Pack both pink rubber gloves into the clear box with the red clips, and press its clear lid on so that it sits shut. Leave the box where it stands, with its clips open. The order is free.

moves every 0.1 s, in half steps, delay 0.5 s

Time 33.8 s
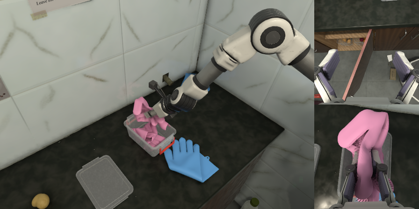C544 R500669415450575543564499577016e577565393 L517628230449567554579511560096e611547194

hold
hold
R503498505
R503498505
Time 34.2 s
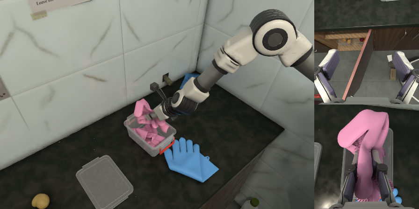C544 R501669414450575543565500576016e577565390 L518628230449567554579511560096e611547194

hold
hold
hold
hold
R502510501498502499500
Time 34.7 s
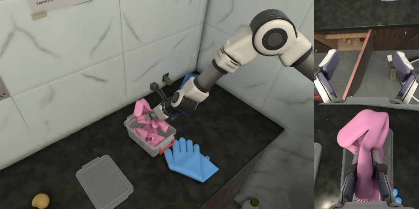C544 R501669414450575543565500576016e577565390 L518628230449567554579511560096e611547194

R499524502497502497500
R495544503494502495500
R495560503492502494500
R496564505494502492500
R497560503494500495500
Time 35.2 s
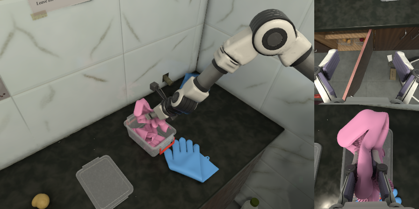C544 R501669414450576543565500576016e577565390 L518628230449567554579511560096e611547194

R500554503495500496500
R502550504497502497500
R502548504497502497500
R502548504
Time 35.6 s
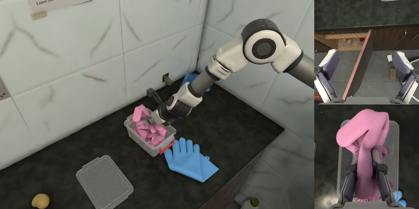C544 R499680415454580540566500575016e573572391 L518628230449567554579511560096e611547194

R502540504498500499500
R503532503498500499530
R503518503
hold
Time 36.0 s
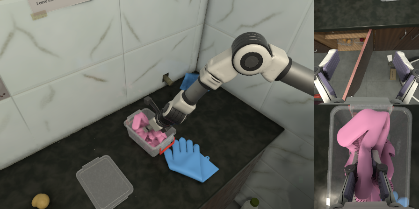C544 R498691415457582537566500575016e569581391 L518628230449567554579511560096e611547194

hold
hold
hold
hold
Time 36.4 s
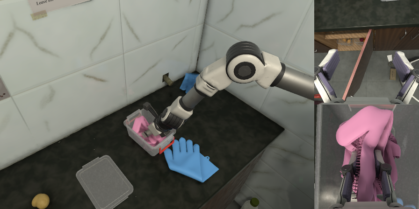C544 R498699416458583536565500576034e567588392 L518628230449567554579511560096e611547194

hold
hold
R506488500
R508472496500500500500
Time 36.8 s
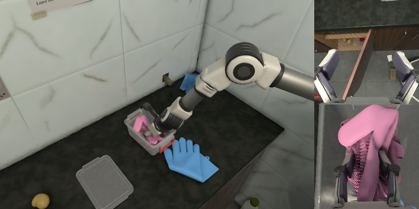C544 R498699416458583536565500576045e566589392 L518628230449567554579511560096e611547194

R509450495502500501500
R512430495505500504500
R514410493508500509500
R514400493511500512500
R509402495511502512500
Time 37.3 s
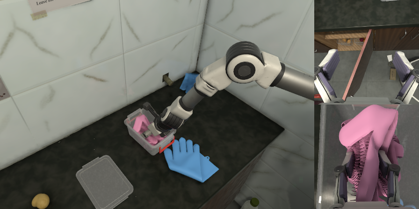C544 R498698416458583536565500576045e567588392 L517628230449567554579511560096e611547194

R508410496511502512500
R506434500511500509500
R504460501508500506500
R503482500
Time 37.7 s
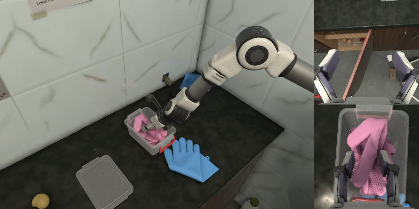C544 R500682414454580539565500576046e571577391 L518628230449567554579511560096e611547194

hold
hold
hold
hold
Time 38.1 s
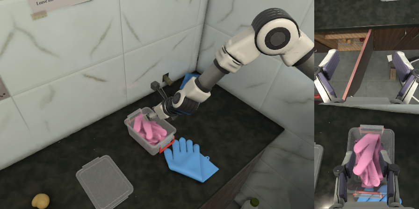C544 R501666413449573545565499576046e577564389 L518628230449567554579511560096e611547194

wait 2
R496500492500502500489
R487500478
R472500456502504501500
R459502437504506501500
R449508424506508502500
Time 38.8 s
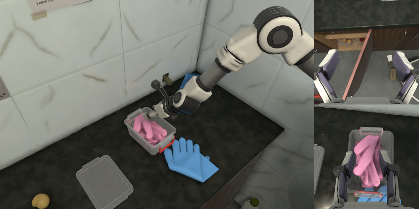C544 R501664413448572546566499575046e578562388 L518628230449567554579511560096e611547194

R446516415505510504500
R447530417503510503500
R449542418502508501500
R455554423499506502500
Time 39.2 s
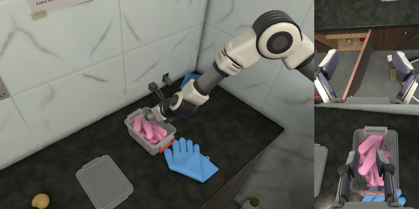C544 R497664408449572547567499574035e576564382 L518628230449567554579511560096e611547194

R460562430497506503500
R466568440497506503500
R475564453496504502500
R484550469
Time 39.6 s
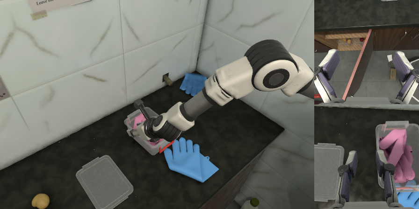C544 R486668391452569554572497569035e569575364 L517628230449567554579511560096e611547194

R491530482497500503500
R498512496
hold
hold
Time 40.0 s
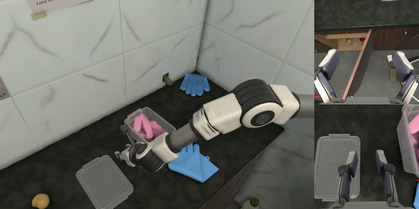C544 R476681375454570556576498565035e564595353 L518628230449567554579511560096e611547194

hold
hold
hold
hold
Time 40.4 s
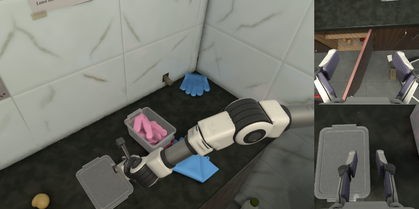C544 R473689370455570555577500564035e563606351 L518628230449567554579511560096e611547194

R505498504
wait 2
R503498503
hold
R502504504
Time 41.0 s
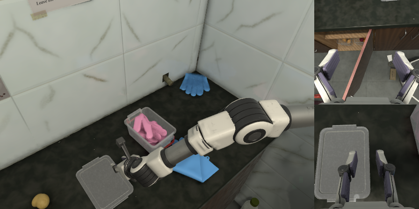C544 R473689370454570555577500564035e563605351 L518628230449567554579511560096e611547194

R500512506
R499528507
R497546510
R494554510
R496550507
R500538506
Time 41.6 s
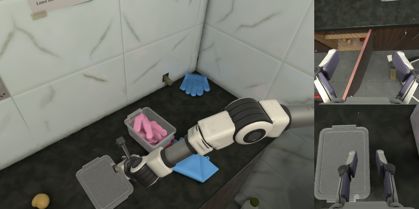C544 R473689370454570555577500564035e563606352 L518628230449567554579511560096e611547194

R505524504
R506512502
hold
hold
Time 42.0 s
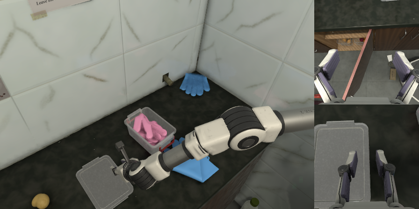C544 R472698372455570555577500564035e562616353 L518628230449567554579511560096e611547194

R503498503500500500465
hold
hold
hold
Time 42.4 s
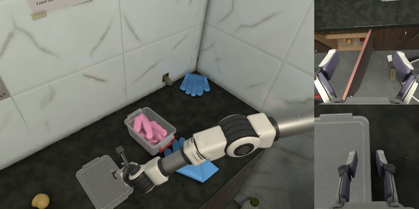C544 R471704372454570555577500564035e562624354 L518628230449567554579511560096e611547194

R506500502
hold
hold
R506486502
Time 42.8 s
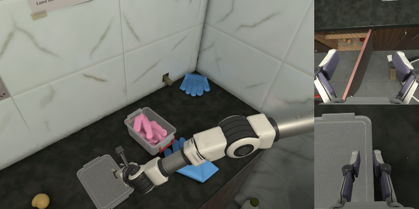C544 R471704372454570555577500564015e563625354 L518628230449567554579511560096e611547194

R508470506
R516446518
R527426533
R538414548500498500500
R546412557
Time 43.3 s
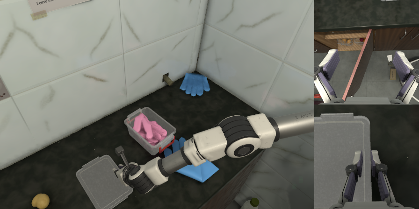C544 R471704372454570555577500564015e563624354 L518628230449567554579511560096e611547194

R551416564498498499500
R552420569
R556436576501498498500
R561450585
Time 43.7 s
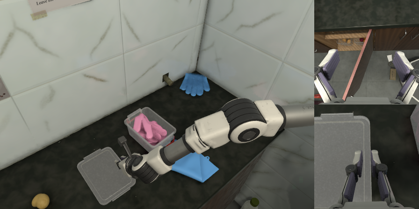C544 R474692377453570555576500565015e562609355 L517628230449567554579511560096e611547194

R566472589500498500500
R569486592500496500500
R571498593
R569502592500498500500
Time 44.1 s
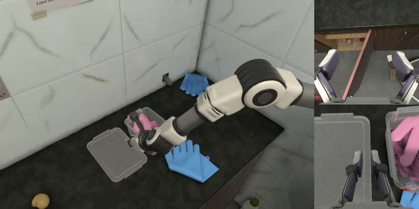C544 R484675390452570553575500567015e566584362 L518628230449567554579511560096e611547194

R564504585500498500500
R558504574501498498500
R543502554501498498500
R527502533
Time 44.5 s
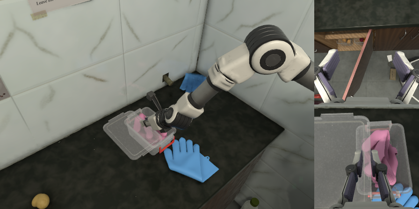C544 R498670408451570552572500569015e572570377 L518628230449567554579511560096e611547194

R513500516
hold
R503498500
hold
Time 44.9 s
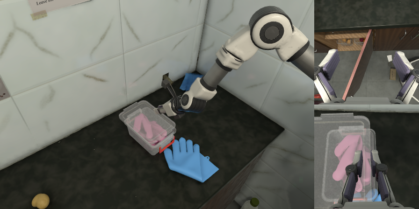C544 R511671425450570550571500570015e579566399 L518628230449567554579511560096e611547194

hold
hold
hold
R501498498
